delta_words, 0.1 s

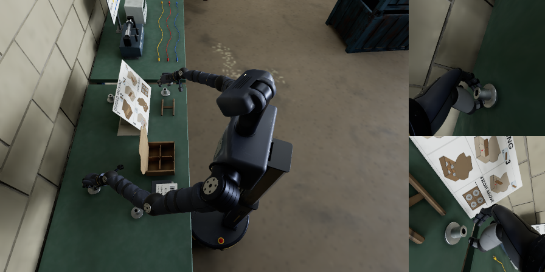R -204 1197 1150, -20 90 38, -98 -16 -14, 36, tips 14 22 124, 23 72 125, 6 72 125, -10 40 66, -21 39 59. L -536 1240 407, -33 90 -29, 85 16 -50, 25, tips 15 -28 124, 24 -68 126, 6 -68 125, -10 -40 64, -21 -40 57. Base. Camera 1284, 6 85 52, 100 -7 0

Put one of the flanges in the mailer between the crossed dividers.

R right 0t500500500i500500500m500500500r500500500l500500499 L right 1 up 17 close 15t502483495i498510497m500508497r500500498l501500499 B500500500
